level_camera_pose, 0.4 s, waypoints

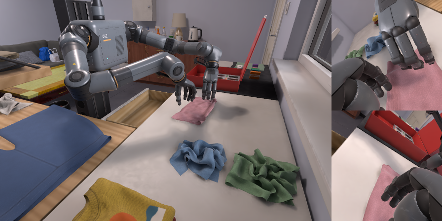R 85 371 812, 2 100 3, 63 -4 78, 44, tips 17 17 124, 26 77 125, 6 77 125, -15 77 121. L 205 362 852, -3 100 -7, 19 8 98, 44, tips 16 -16 124, 26 -77 125, 6 -76 125, -15 -76 121. Base. Camera 1199, 0 47 88, 100 0 0
R521593453502600503563496578044t500500500i500500500m500500500r500500500 L551591463497600493519508598044t500500500i500500500m500500500r500500500 B500500500

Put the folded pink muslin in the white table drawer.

R532600464502600503543496590044 L552600452496600493542508590044
